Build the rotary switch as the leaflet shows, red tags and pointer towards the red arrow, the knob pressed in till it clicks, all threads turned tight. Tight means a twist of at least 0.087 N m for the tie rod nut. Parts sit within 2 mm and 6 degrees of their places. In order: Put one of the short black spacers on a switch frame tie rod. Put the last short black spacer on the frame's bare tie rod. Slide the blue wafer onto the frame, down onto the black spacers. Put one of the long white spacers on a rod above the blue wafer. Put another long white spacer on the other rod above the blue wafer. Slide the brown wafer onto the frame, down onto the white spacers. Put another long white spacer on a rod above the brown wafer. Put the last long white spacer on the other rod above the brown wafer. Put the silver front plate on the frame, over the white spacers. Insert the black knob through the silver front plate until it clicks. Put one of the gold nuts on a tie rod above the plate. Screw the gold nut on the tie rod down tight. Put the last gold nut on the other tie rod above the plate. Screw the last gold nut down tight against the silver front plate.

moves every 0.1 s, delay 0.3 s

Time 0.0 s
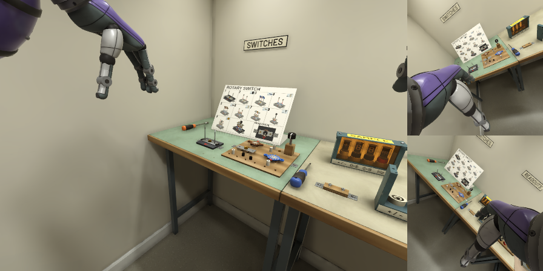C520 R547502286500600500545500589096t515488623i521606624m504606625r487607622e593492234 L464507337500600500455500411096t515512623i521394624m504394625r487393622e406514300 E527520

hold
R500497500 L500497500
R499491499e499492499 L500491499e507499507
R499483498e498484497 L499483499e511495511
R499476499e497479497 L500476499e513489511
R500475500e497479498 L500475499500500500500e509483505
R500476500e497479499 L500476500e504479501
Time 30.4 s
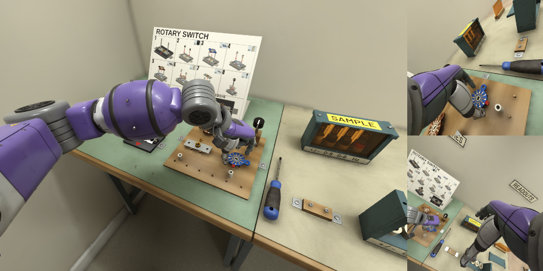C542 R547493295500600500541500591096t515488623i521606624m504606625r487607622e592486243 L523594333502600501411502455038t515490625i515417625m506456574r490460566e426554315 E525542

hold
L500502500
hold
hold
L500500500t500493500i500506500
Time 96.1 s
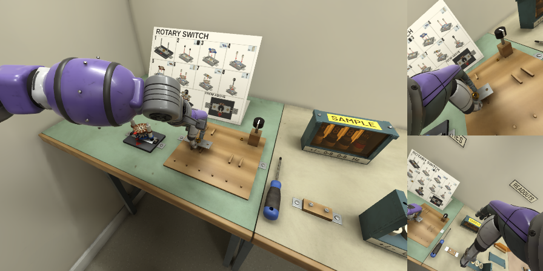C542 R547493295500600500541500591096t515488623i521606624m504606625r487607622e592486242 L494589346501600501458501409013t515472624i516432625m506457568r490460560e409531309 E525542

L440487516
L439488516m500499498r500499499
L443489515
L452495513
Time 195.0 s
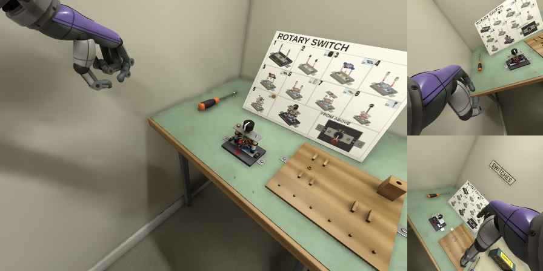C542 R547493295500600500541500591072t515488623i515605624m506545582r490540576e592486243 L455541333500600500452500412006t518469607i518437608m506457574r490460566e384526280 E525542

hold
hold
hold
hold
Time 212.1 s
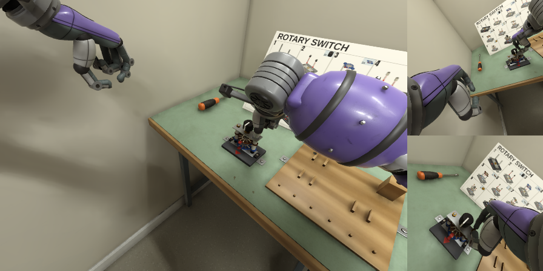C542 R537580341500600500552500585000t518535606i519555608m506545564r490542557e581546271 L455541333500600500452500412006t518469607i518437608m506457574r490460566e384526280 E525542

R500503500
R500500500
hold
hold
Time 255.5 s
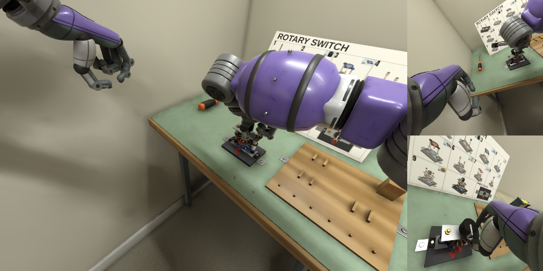C542 R536583341505600501598495518004t516533606i518559608m506545563r490543556e561530281 L455541333500600500452500412006t518469607i518437608m506457574r490460566e384526280 E525542

Rt501500500i500499500m500500506r500499505
R501500500500499500500t501500500r500499504
R501499500500493500500m500500503
R501498499500483500500t501500501r500500501
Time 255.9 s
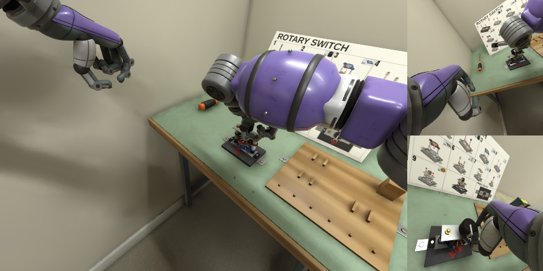C542 R536583341505600501598495518008t517531606i518565608m506544569r490541562e561530281 L455541333500600500452500412006t518469607i518437608m506457574r490460566e384526280 E525542

R501498499500473500500m500500501
R500498499500468500500
R500499500500471500500e527492488
R499500500500478500500
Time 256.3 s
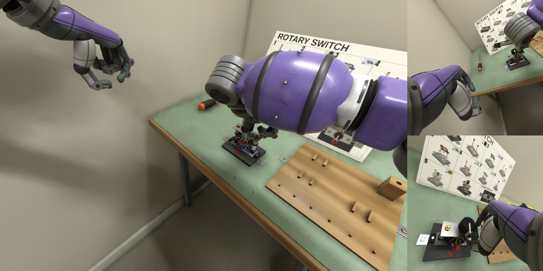C542 R537583340504600501595495529007t517531606i518563608m506544574r490540565e564529280 L455541333500600500452500412006t518469607i518437608m506457574r490460566e384526280 E525542

R499500500500487500500
hold
hold
hold
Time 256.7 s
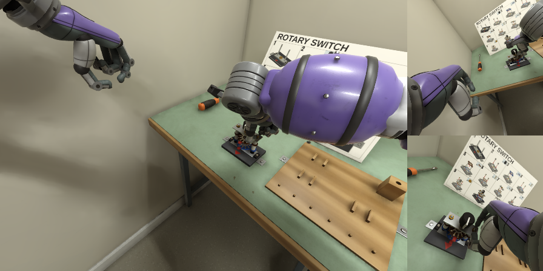C542 R536582340504600503576495564007t518531607i518563608m506544574r490540566e574526276 L455541333500600500452500412006t518469607i518437608m506457574r490460566e384526280 E525542

R501500500500494501500
R501500500500486501500
R501501501500475500500
R501501502500467500500e527498483
R502502502500465500500
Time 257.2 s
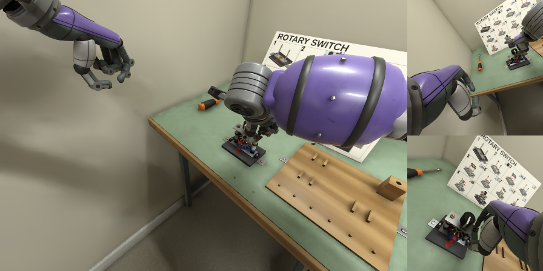C542 R536582340503600504571495570007t518531607i518563608m506544574r490540566e577526275 L455541333500600500452500412006t518469607i518437608m506457574r490460566e384526280 E525542

R501501501500469500500
R501503501500478501500
R500503501500487501500
Rt499500500
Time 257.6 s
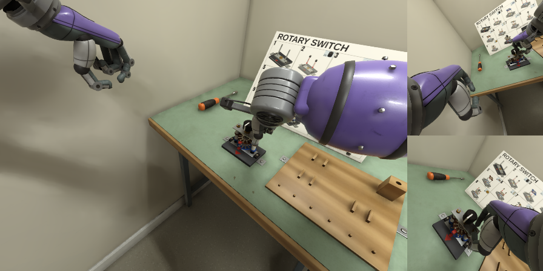C542 R537583341502600504537495593007t518531607i518563608m506544574r490540566e586526269 L455541333500600500452500412006t518469607i518437608m506457574r490460566e384526280 E525542

R500503500500499500500t499500500
hold
R501502500
Rt500502501i500497500
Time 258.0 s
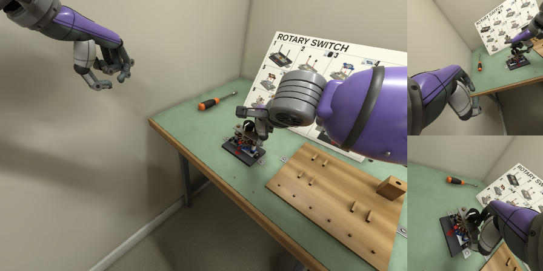C542 R537583341500600505515495599007t518532606i518563608m506544574r490540566e591527266 L455541333500600500452500412006t518469607i518437608m506457574r490460566e384526280 E525542

R501504500t500504501i501495500
R501505500
Ri501495500
Rt500497500i500495500
Ri500495500
Rt501503498i501495497m500500499
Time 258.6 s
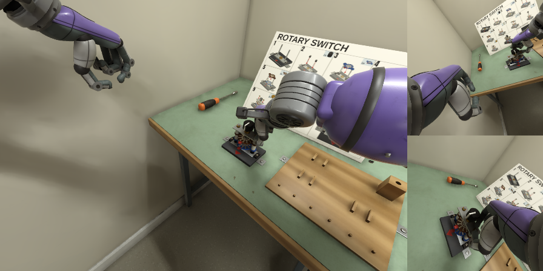C542 R537583341500600505515495599001t517535606i519559608m506544574r490540566e591528266 L455541333500600500452500412006t518469607i518437608m506457574r490460566e384526280 E525542

Rt502517491i503486490m500500497r500500498
Rt504528482i505478481r500500497
Rt504529479i506475478m500500497
Rt505530478i507473477m500500497r500500497
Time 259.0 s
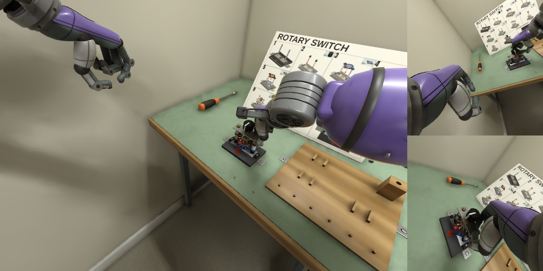C542 R537583342500600505515495599001t517533605i519555607m506544574r490540566e591528266 L455541333500600500452500412006t518469607i518437608m506457574r490460566e384526280 E525542

Rt505530477m500500497r500500497
Ri507472476m500500497
Rm500500497r500500497
hold
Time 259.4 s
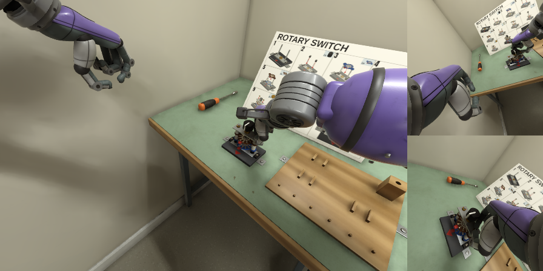C542 R537583341500600505515495599000t518536605i519556607m506544570r490540563e591528266 L455541333500600500452500412006t518469607i518437608m506457574r490460566e384526280 E525542

Ri507472475m500500497r500501497
hold
hold
Rm500501498r500501499
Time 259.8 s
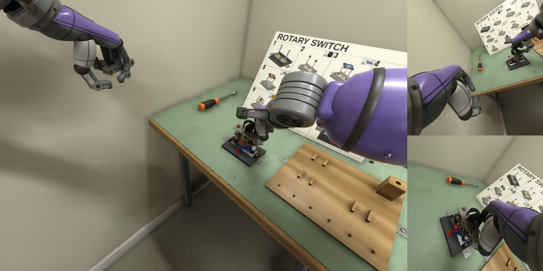C542 R537583341500600505515495599000t518536606i519557608m506544567r490540559e591528266 L455541333500600500452500412006t518469607i518437608m506457574r490460566e384526280 E525542

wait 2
R501505501500506500500r500501499e495497504
R501505501499511500500e491498507
R501505501499514500500
R501505500499515500500
R501505500500515500500
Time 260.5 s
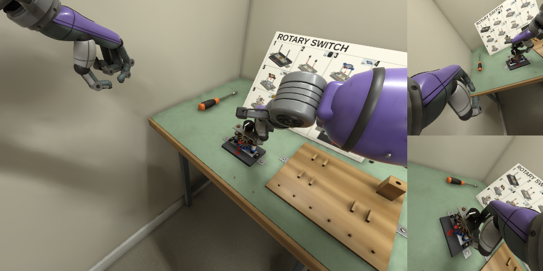C542 R537583341500600506517494598000t517536606i519557608m506545563r490542556e590527266 L455541333500600500452500412006t518469607i518437608m506457574r490460566e384526280 E525542

R501505500500514499500
R501505500499514500500
R501505500499514500500
R501505500499515500500
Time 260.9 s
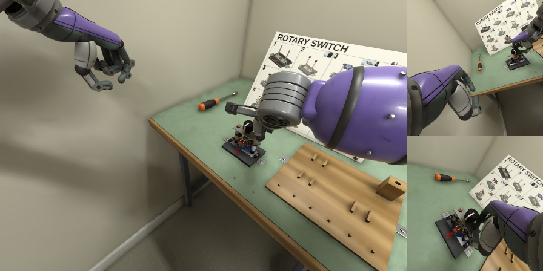C542 R537584341501600505533495594000t517536606i519557608m506545563r490543556e587527269 L455541333500600500452500412006t518469607i518437608m506457574r490460566e384526280 E525542

R501505500499515500500e486499509
R501505500499515500500
R501505500500514499500
R501505500500514500500
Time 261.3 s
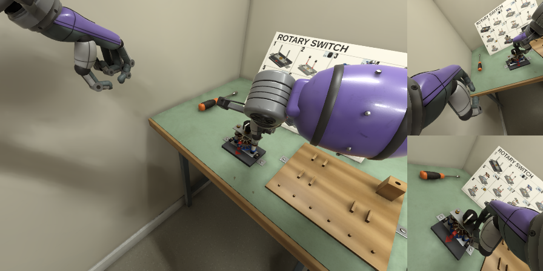C542 R537584341502600505552495585000t516536606i519557608m506545563r490543556e583528272 L455541333500600500452500412006t518469607i518437608m506457574r490460566e384526280 E525542

R501505500499515500500
R501505500499515500500
R501505500499515500500
R501505500499515500500
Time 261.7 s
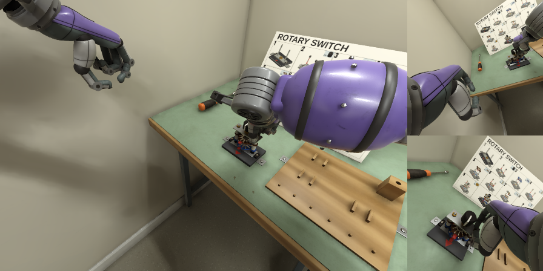C542 R537583341503600505567495574000t516536606i519557608m506545563r490543556e578527274 L455541333500600500452500412006t518469607i518437608m506457574r490460566e384526280 E525542

R501505500499514500500
R501505500500514499500
R501505499500515499500
R501505500499515500500e485501506
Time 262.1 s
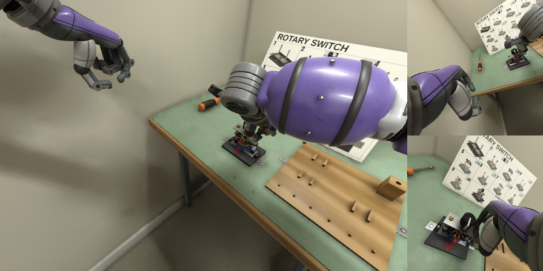C542 R537583341503600503580496559000t516536606i519557608m506545563r490543556e573528277 L455541333500600500452500412006t518469607i518437608m506457574r490460566e384526280 E525542

R501505500499514500500e488501504
R501505499500514500500
R501505499499515500500
R501505500499515500500
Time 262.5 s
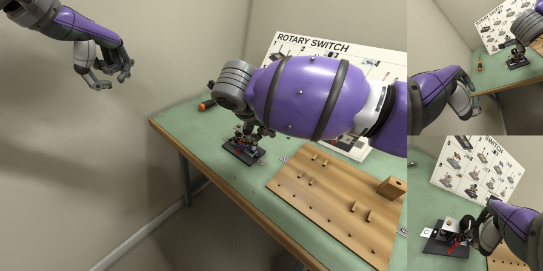C542 R537583341504600502590495543000t516536606i519557608m506545563r490543556e568529279 L455541333500600500452500412006t518469607i518437608m506457574r490460566e384526280 E525542

R501505500499514500500
R501505499500509500500
hold
hold
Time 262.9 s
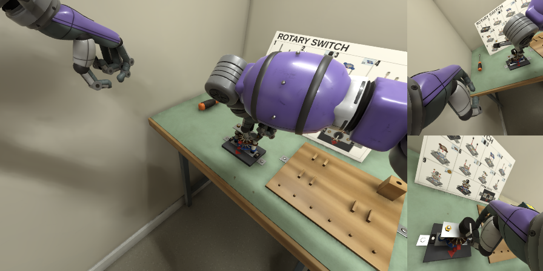C542 R537583341504600501597496526000t516536606i519557608m506545563r490543556e563530281 L455541333500600500452500412006t518469607i518437608m506457574r490460566e384526280 E525542

hold
R500500500500500500500
hold
hold
hold
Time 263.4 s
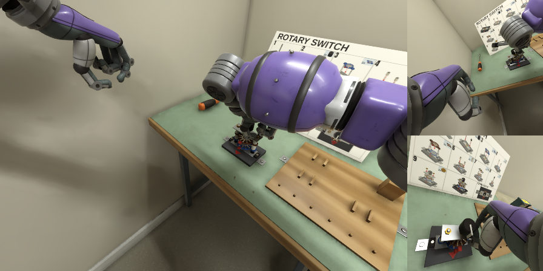C542 R536583341504600501598496519000t516536606i519557608m506545563r490543556e561530281 L455541333500600500452500412006t518469607i518437608m506457574r490460566e384526280 E525542

Rt505519487i504480486
Rt501504498i501496498
Rt500499500i500501500
Rt500498500i500502500
Rt500497500i499503500
Rt500497500i499503500
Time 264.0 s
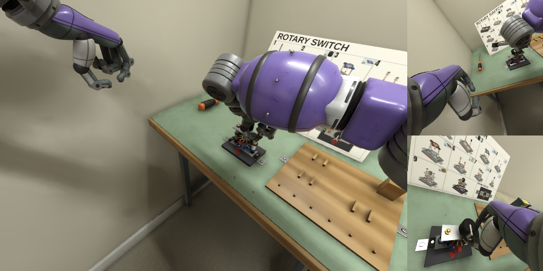C542 R536583341504600502598496519000t516536606i519556608m506545563r490543556e561530281 L455540333500600500452500412006t518469607i518437608m506457574r490460566e384526280 E525542

Rt500496500i499506500m500499503r500499503
Rt501497501i499506500m500499507r500499505
Rm500498507r500499505
Ri499501500m500500506r500499506
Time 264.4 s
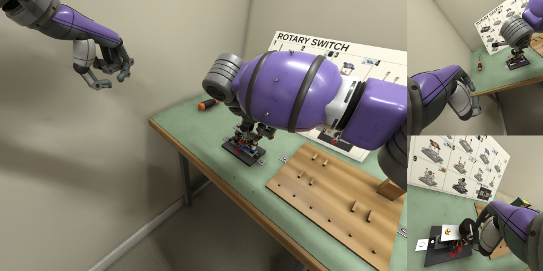C542 R536583341504600501598496519003t516534606i519559608m506545563r490543556e561530281 L455541333500600500452500412006t518469607i518437608m506457574r490460566e384526280 E525542

Rt501500500i500499500m500500505r500499505
R501499500499499500500t501500500r500499504
R501498500499494500500
R500498500500483500500i500499500r500499501
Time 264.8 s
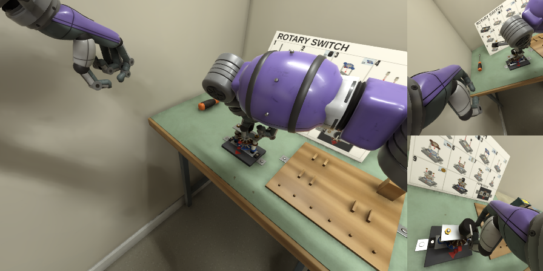C542 R536583341504600501598496519007t517531606i518564608m506543570r490542561e561530281 L455541333500600500452500412006t518469607i518437608m506457574r490460566e384526280 E525542

R500498499500473500500
R500498499500468500500
R500499500500470500500e529492487
R500500500500478500500
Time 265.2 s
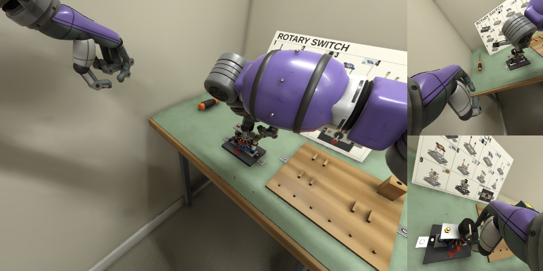C542 R536582340504600501595496530007t517531606i518563608m506543574r490541565e564530280 L455541333500600500452500412006t518469607i518437608m506457574r490460566e384526280 E525542

R500499500500487500500
R499499500500494500500
hold
hold
